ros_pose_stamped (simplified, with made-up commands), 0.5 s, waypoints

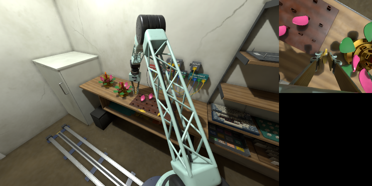R 925 -81 29, 0 0 -100, 49 87 0, 24. Base. Head -20 37. Camera 63 181 682, 75 -27 -60, -34 -94 0
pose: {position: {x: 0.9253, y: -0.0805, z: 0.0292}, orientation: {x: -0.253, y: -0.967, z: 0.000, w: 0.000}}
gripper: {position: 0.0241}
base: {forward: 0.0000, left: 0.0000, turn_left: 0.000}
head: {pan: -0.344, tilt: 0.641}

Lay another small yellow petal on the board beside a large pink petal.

pose: {position: {x: 0.9246, y: -0.0546, z: 0.1495}, orientation: {x: -0.213, y: -0.977, z: -0.002, w: 0.001}}
gripper: {position: 0.0222}
base: {forward: -0.0001, left: 0.0000, turn_left: 0.000}
